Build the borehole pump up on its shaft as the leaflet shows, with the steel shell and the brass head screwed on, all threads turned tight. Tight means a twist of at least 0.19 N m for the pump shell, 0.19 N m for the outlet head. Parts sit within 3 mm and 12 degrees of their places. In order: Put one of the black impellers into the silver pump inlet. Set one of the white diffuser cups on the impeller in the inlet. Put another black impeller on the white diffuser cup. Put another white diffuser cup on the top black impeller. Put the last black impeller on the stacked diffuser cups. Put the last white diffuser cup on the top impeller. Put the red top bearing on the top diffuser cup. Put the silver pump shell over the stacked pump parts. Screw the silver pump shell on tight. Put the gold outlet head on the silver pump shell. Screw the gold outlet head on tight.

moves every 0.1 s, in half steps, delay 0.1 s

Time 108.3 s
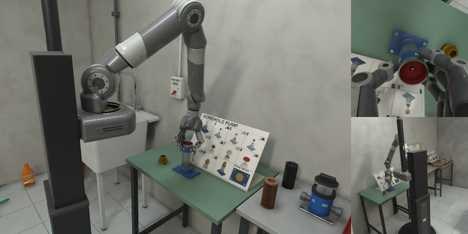C518 R519627528494600504419492558049t500468675i530525677m500540679r470526677e506473477

R496500500500604500500
R496500500498606501500
R496500502498608501500
R495500503500612500500
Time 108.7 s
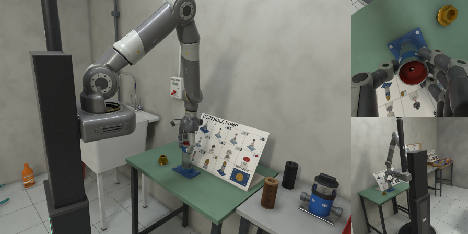C518 R518627528498600507487493599049t500468675i530525677m500540678r470526677e499468486

R497500504500614500500
R497500504500614500500
R498500505500614500500
R500500504498612501500
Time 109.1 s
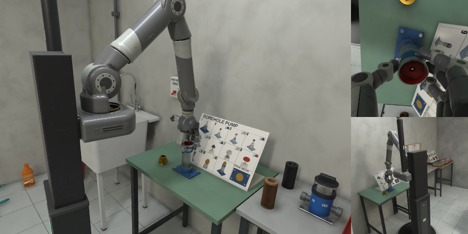C518 R517627528504600506568493573049t500468675i530525677m500540678r470526677e490466498

R501500506498612501500
R503500505499614498500
R503500505499614498500
R504500504500614500500
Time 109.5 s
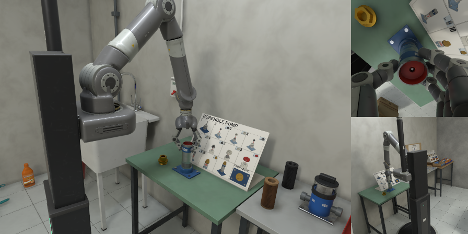C518 R517627529507600500600493494049t500468675i530525677m500540678r470526677e480466511

R505500502498614501500e463518547
R505500502498612501500
R506502499500612500500
R506502499500614500500
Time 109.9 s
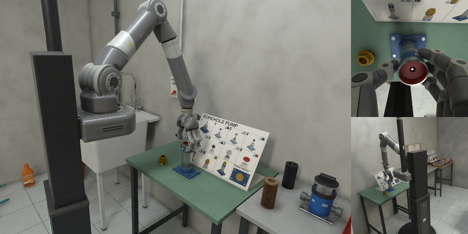C518 R517627530504600494558493419049t500468675i530525677m500540678r470526677e471470522

R505500497498614501500
R505502497498612501500
R504502496500606500500
R504500494500592500500
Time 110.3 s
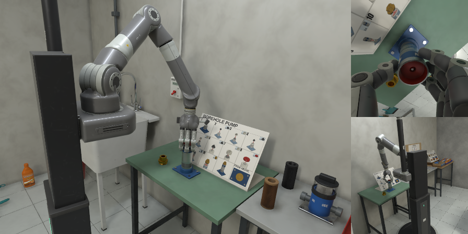C518 R519627530498600493474493404049t500468675i530525677m500540678r470526677e464477531

R502500495500578500500
R502502495500568500500
R500500496500560500500
R500500496498556501500
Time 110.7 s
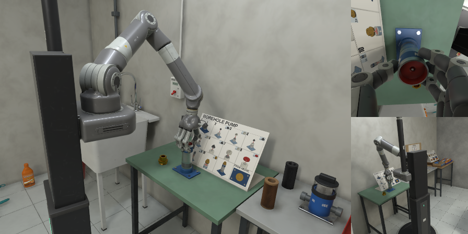C518 R519627530495600496422493437049t500468675i530525677m500540678r470526677e461481536

R500500496498544501500
R497502499500528500500i500499500m500480497r500494499
R497502499500518500500
R497500499501516502500
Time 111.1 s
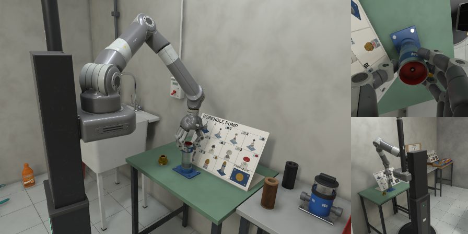C518 R520627529494600497407493465049t500468675i530522676m500541678r470527677e459484538

R497502499501516502500
R497502499500516500500t500518495i500502500m500480496r500493498
R497500499500516500500
R497500499500514500500
